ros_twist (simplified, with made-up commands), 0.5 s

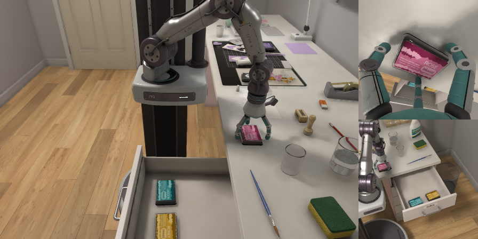R 214 331 166, 0 1 -100, 100 0 0, 105, tips 0 -60 123, 51 29 124, -51 29 124. Camera 978 98 731, -83 -2 -56, -3 100 0

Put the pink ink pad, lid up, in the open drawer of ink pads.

twist: {linear: {x: 0.000, y: 0.000, z: -0.006}, angular: {x: 0.00, y: 0.00, z: 0.00}}
gripper: {position: 0.092}
thumb: {thumb_x: 0.000, thumb_y: -0.003, thumb_z: 0.000}
index: {index_x: -0.016, index_y: -0.008, index_z: 0.000}
middle: {middle_x: 0.016, middle_y: -0.008, middle_z: 0.000}
